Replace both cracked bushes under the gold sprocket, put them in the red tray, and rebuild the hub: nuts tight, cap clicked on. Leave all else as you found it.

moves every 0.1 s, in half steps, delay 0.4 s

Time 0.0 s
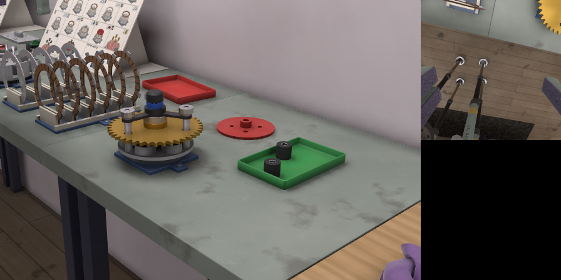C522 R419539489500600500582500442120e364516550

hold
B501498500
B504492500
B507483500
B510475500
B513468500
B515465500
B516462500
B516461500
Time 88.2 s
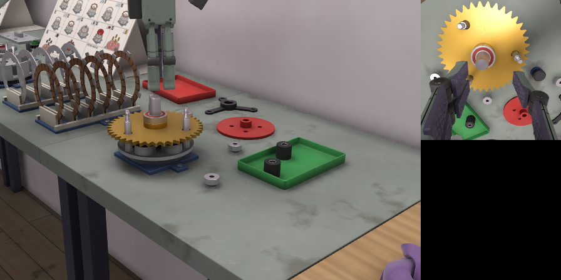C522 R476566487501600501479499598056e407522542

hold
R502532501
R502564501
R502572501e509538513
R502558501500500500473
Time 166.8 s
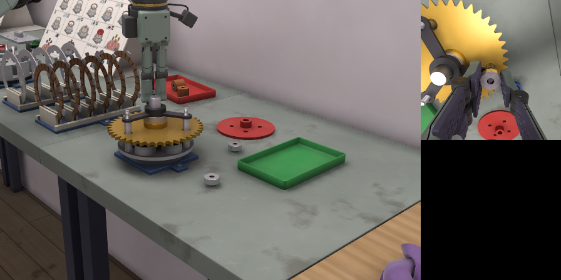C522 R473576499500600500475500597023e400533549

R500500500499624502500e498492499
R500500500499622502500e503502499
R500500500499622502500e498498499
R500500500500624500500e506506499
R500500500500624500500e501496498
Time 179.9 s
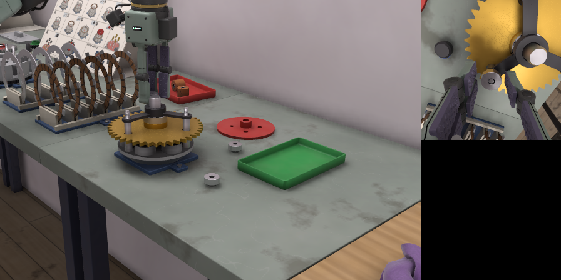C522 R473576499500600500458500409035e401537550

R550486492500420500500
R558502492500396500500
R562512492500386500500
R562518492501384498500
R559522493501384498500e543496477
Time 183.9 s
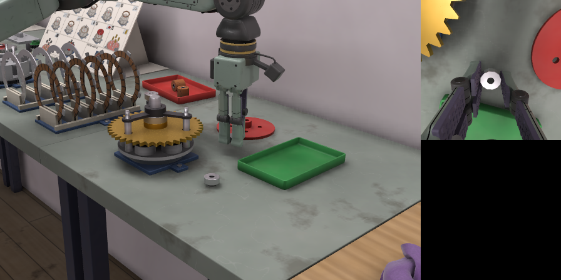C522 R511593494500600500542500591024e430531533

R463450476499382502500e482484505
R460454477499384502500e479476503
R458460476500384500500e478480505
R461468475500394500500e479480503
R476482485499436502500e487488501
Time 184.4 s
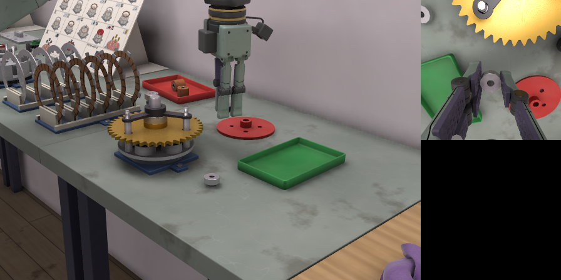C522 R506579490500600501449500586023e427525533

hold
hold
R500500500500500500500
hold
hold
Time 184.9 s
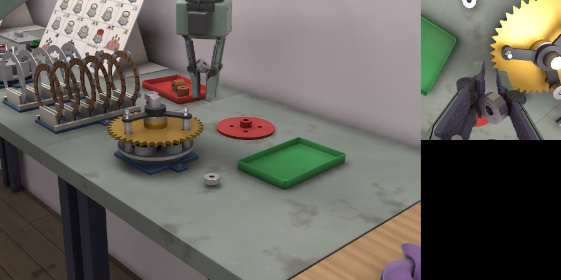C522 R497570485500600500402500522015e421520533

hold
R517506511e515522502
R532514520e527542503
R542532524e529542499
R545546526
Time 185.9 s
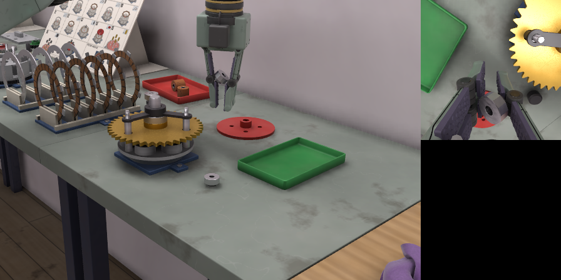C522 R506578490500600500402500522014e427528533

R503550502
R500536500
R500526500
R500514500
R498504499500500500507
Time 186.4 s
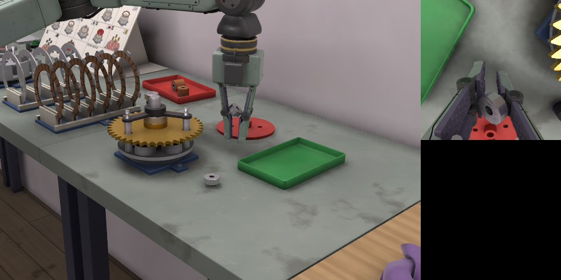C522 R512594494500600500402500522014e431537534

hold
hold
hold
hold
hold
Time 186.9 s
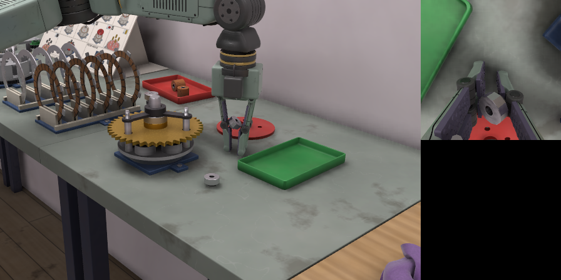C522 R512599494500600500402500522014e431539534

hold
hold
hold
hold
hold
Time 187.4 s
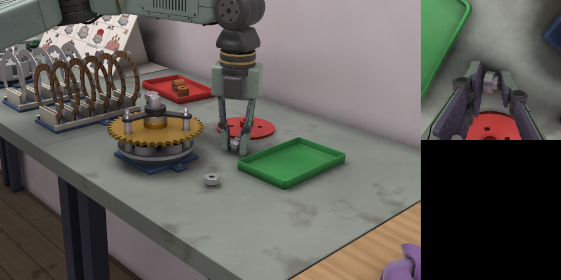C522 R512599494500600500402500522022e431539534

hold
hold
R500468500
R500438500500506500519
R500446500500532500500
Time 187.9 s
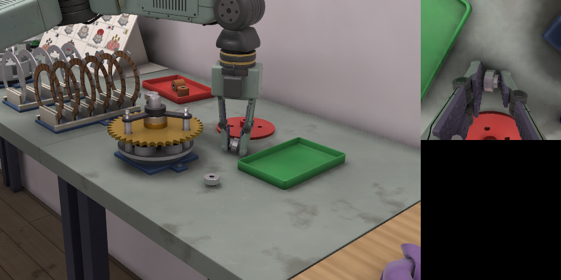C522 R512599494500600500402500522022e431539534

R500472500500564500500
R502488501500594500500
R500490500500610500500
R500490500500614500500
R500492500500614500500
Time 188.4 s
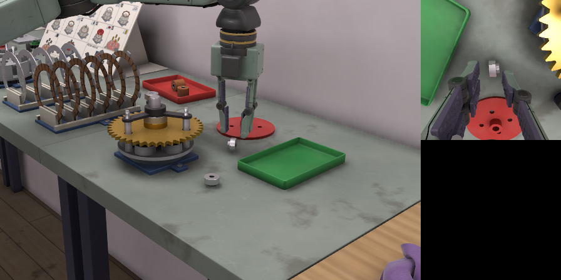C522 R511590494500600500407500536033e431535533

R500494500500600500500e510518499
R501494498500582500500
R500498500502548501500
R500500500500520500500
R500500500
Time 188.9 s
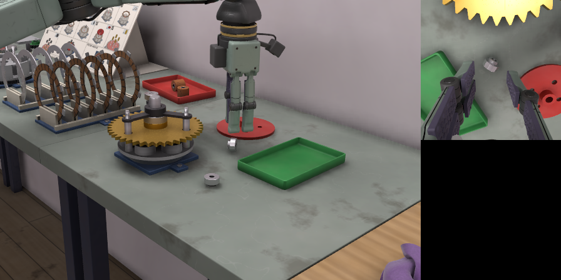C522 R512587494500600500470500596041e431538534

hold
R501500498501500503500
R506508499503506514500
R509516496506514528500e547488452
R508518495506518535500e555474436
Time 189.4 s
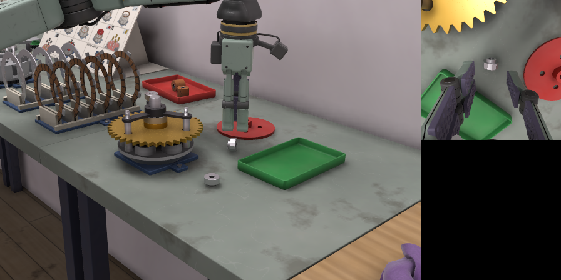C522 R512587494500600500510500600041e432540534

R505516496506516532500e551472435
R503524499504510519500e529490462
R503536499
R500534500
R500524500
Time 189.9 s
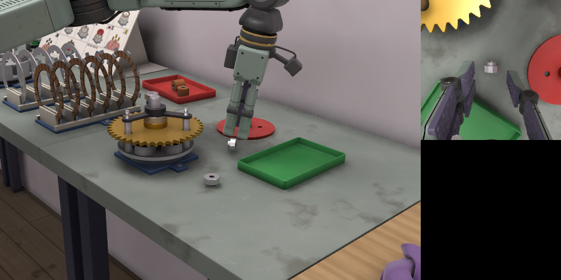C522 R513589493483598503518500598041e440538525

R499516502
R499510502500500500474
hold
hold
hold
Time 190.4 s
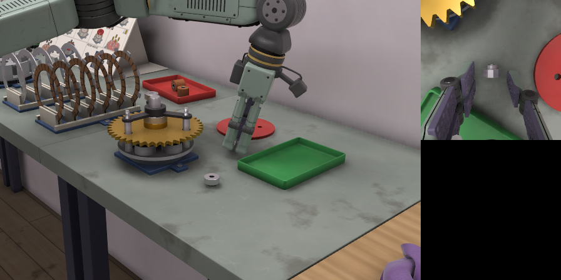C522 R513596493475597506523500597041e444538521

hold
hold
hold
hold
R500496500
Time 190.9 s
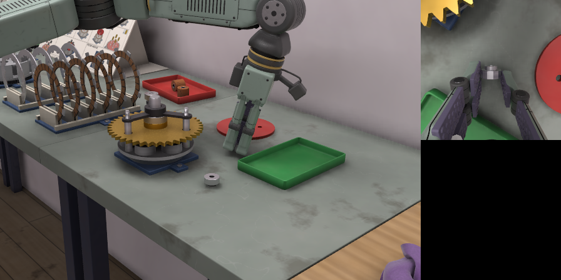C522 R513598493475597506523500597025e444539521

R500472500
R500448500501496498500
R500454500513482494500
R500480500525464490500
R498496499537448483500
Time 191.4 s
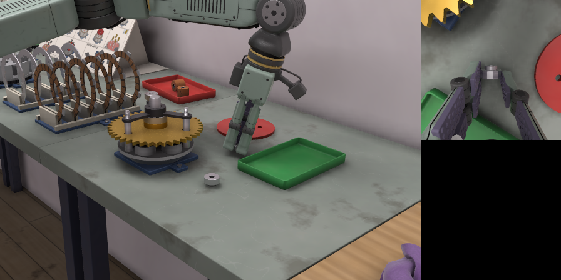C522 R513597493475597506523500597024e444539521

R497496501544438476500
R497494501545434470500
R497496501544432464500
R497496501542434460500
R497496501540436456500
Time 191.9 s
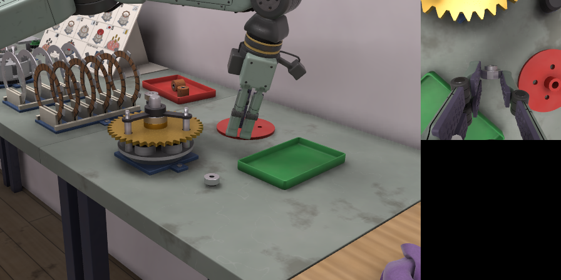C522 R513590493481596520492479597024e443531519

R496496500537438453500
R496496500537440450500e508496484
R496496500534442446500
R497498501533446445500
R496496500528454449500
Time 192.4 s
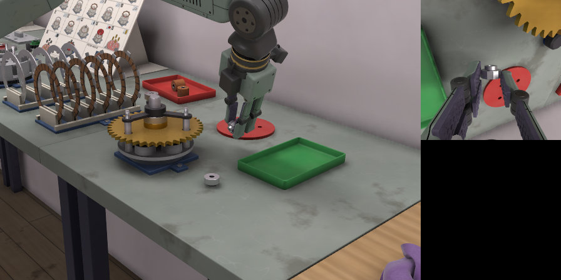C522 R512588494493587548430461560024e442521514

R497500498521464456500
R498522499512480474500
R500544500
R500544500
R500530500498500499500
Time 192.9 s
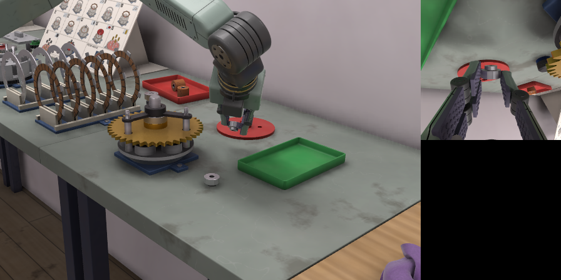C522 R511588493503571571401492512024e444519508

R500516500
R500506500500500500516
R500500500
hold
hold
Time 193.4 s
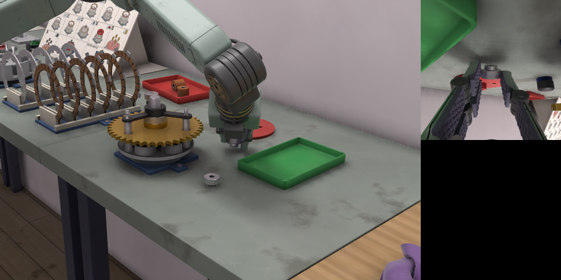C522 R511596493504568573400500506024e447523507

hold
hold
hold
hold
R500466500
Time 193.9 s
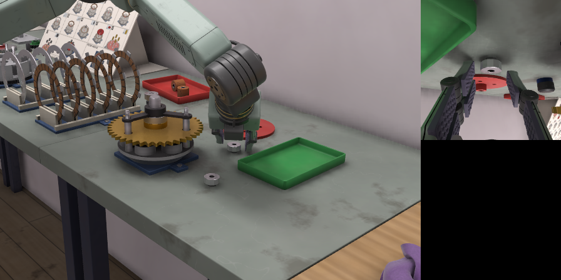C522 R511596493504568573400500506040e447523507

R500438500497500501500
R500446500483500501500
R499476502467500500500
R500494504458500502500
R501498503455500504500e468518558
R501496503453500503500e473544565
R500498504454500502500
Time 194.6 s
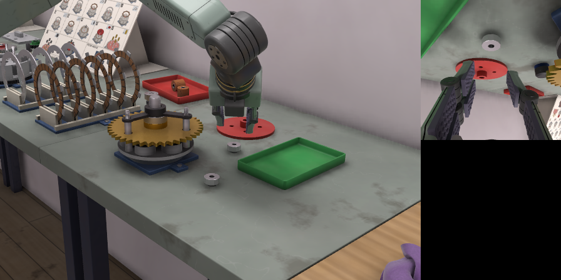C522 R511587493504574567400500506040e444519509

R500498504453500503500e475548555
R501498503453500503500
R501500503456500503500
R500500500461498501500
R500500500476500501500
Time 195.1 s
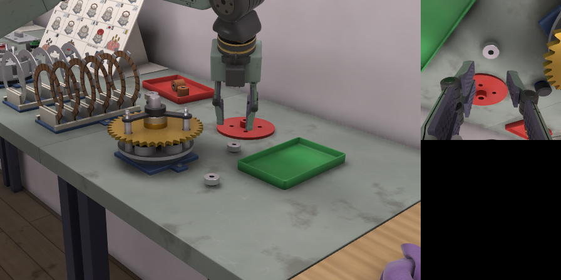C522 R511586494502593536400500506040e436525524

R500500500
hold
hold
R499536494
R499568490
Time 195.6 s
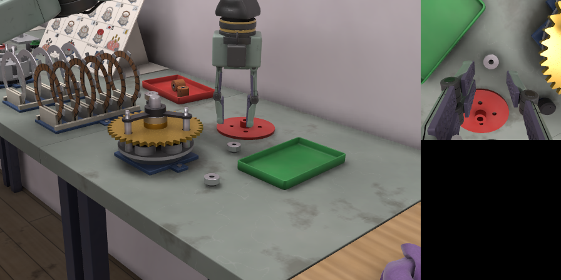C522 R511586495500600500400500506040e430535533

R500570493
R499546497500500500474
R500522500
hold
hold
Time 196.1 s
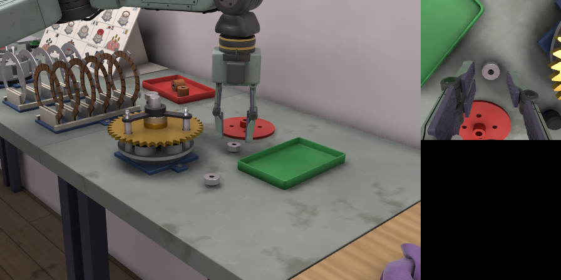C522 R511593493500600500400500506040e431538534

hold
hold
hold
hold
R500498500
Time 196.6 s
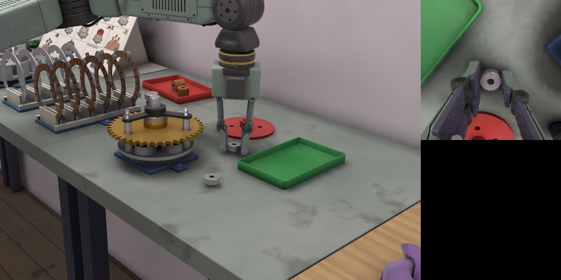C522 R511599493500600500400500506024e431541535

R500490500
R498474499500498500500
R495444497500488500500
R487418494500478500500
R470402483500466500500
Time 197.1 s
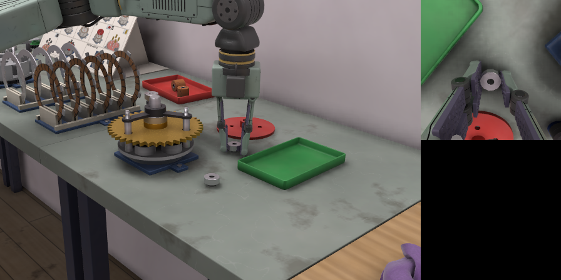C522 R511599493500600500400500506023e431540535

R453404473499456502500
R438416460499452502500
R426434455499452502500
R428464457499460502500e465466506
R440490464499472502500
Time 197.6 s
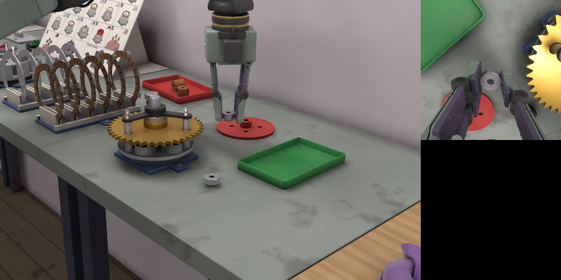C522 R507580491501600500401501487023e429532534

R465510480499486502500
R487518491
R498514499
hold
hold
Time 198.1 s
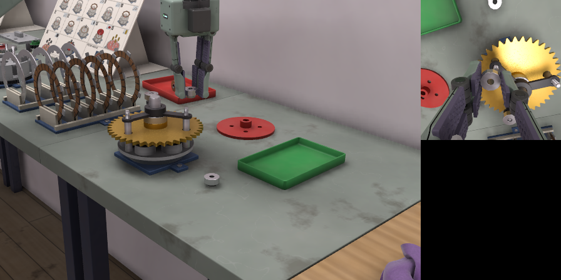C522 R490569481501600500411501454023e419520535

R500500500
hold
R502506501
R501510503
R499512502
R500512500
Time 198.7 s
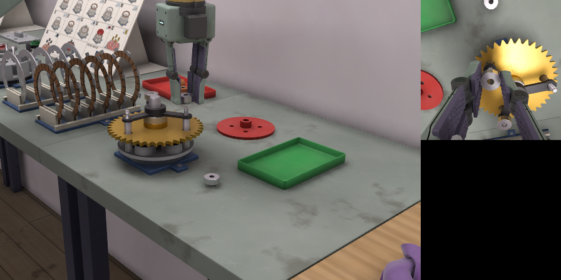C522 R489571480500600500412500453023e419520535

R500514500
R500516500
R500512500
R500506500500508500500
R502504501500548500500
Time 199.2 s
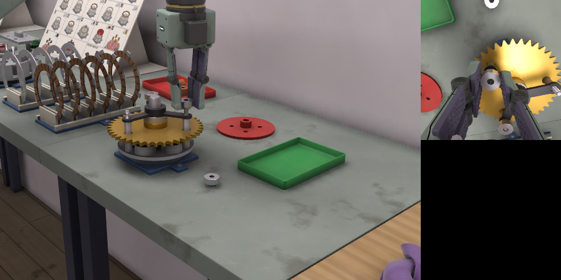C522 R489574480500600500412500453023e419521536

R502504501500594500500
R502504501500618500500e514544511
R502504501501622498500
R502504501500622500500
R502504501500624500500
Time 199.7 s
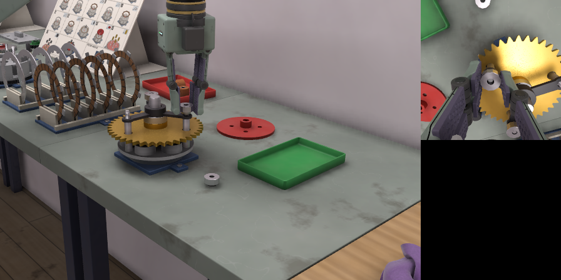C522 R489576480500600500403500475023e419523537

R502504501500624500500e502514504
R502504501500624500500
R502504501500624500500e499502502
R502504501500624500500e499502502
R502504501500622500500e502506501
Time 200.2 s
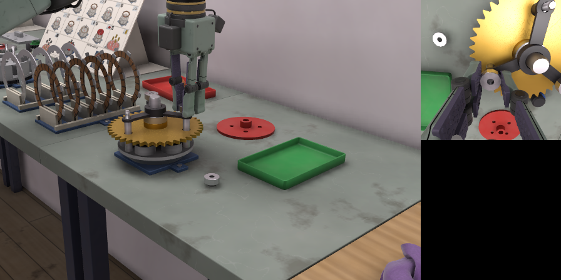C522 R489576480500600500434500575023e423533538

R502504501500622500500e497498501
R500504500500624500500
R500504500500624500500e497496501
R500504500500622500500
R500504500500622500500e497496501
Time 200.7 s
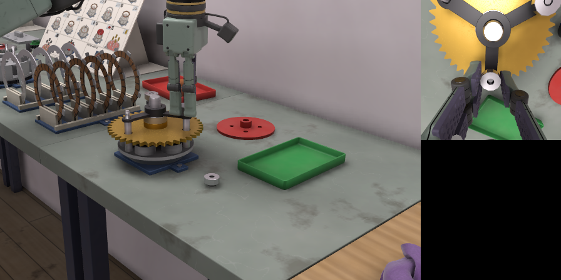C522 R489576481500600500527500596023e423534539

R500504500499624502500e498496499
R500504500500622500500
R500504500500624500500e500500500
R500504500500624500500
R500504500500622500500e498494499
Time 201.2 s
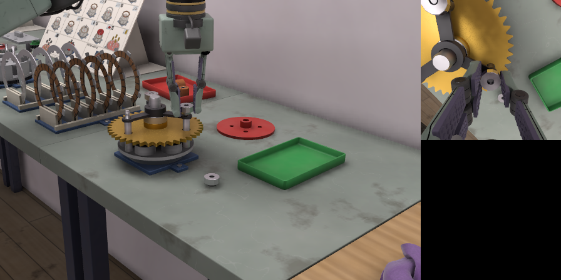C522 R490576480500600500598500518023e423534539

R500504500502622501500e501496498
R500504500500620500500e504508500
R500504500500622500500e500500500
R500504500502622501500
R500504500502616501510
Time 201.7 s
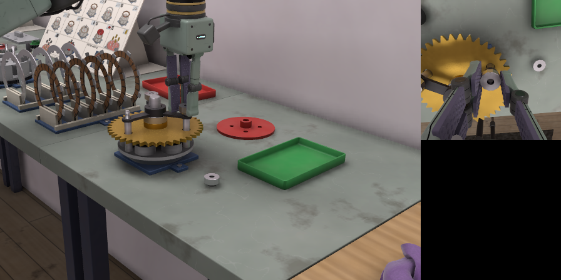C522 R490576480500600500550500413023e423534539

R500504500500574500507
hold
hold
hold
hold
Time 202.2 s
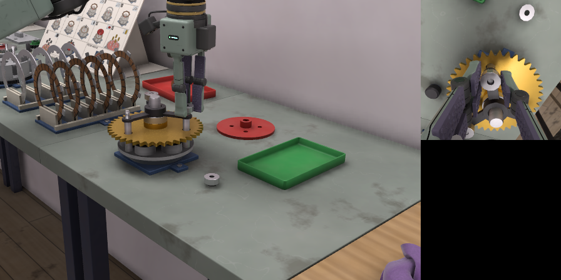C522 R490576480500600500450500413026e424536539

R502496501500450500500
R501494503500402500500
R499496502500380500500e484456495
R500498500500376500500
R500498500500376500500
R500500500500376500500
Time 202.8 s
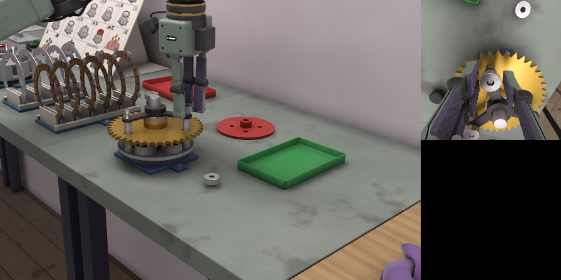C522 R490576480500600500457500410030e424536539

R500500500500378500500e495488497
R500500500500378500500
R500500500500376500500e501504503
R500498500500376500500e499500502
R500502500500376500500e500508504
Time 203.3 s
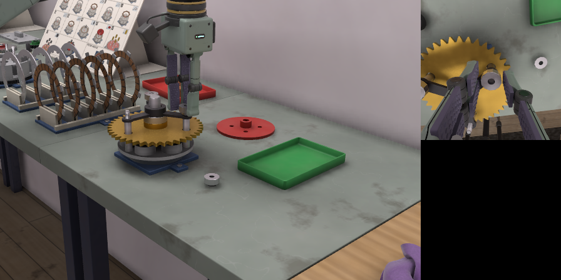C522 R490576481500600500563500422030e420525537

R502500501501378498500e494496501
R500500500501378498500e502504501
R500500500500380500500e498496499
R500502500500376500500e502506501
R500500500500378500500e498496499
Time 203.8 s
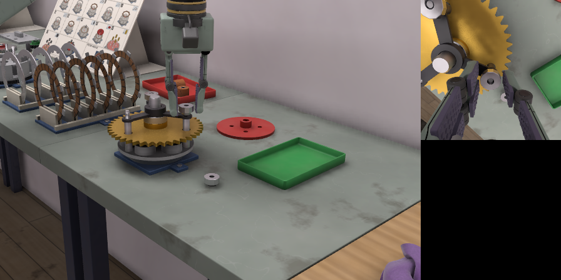C522 R490576481500600500597500523030e420525537

R500500500500380500500e502504501
R500498500500378500500e498496499
R500500500500378500500e501506503
R500500500500378500500e497496501
R500500500500378500500e502504501
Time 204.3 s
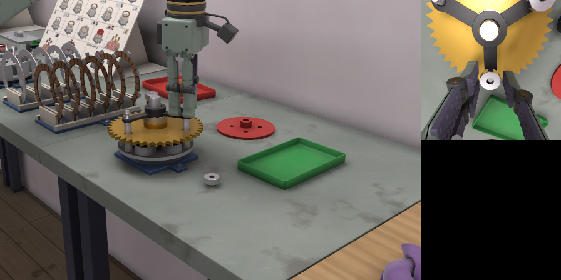C522 R490576481500600500522500598030e420525537

R500500500500384500482
R500500500500428500500e497492498
R500500500500472500500
hold
hold
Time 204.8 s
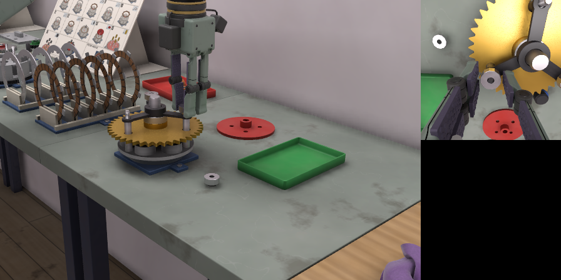C522 R490576481500600500422500562030e420525537

hold
R500500500500510500500
R500500500500552500500
R500500500500596500500
R500500500500616500500
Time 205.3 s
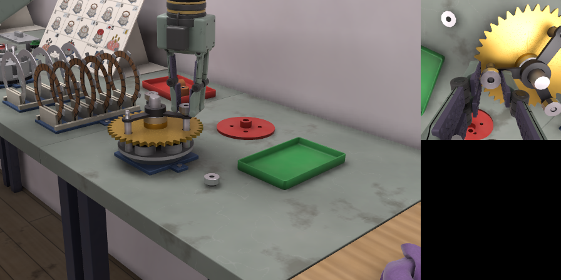C522 R490576481500600500406500533024e419524537

R498500499500620500500
R498500499500620500500e515542507
R498500499500622500500e506516502
R500500500500624500500
R499500502500624500500e497496501
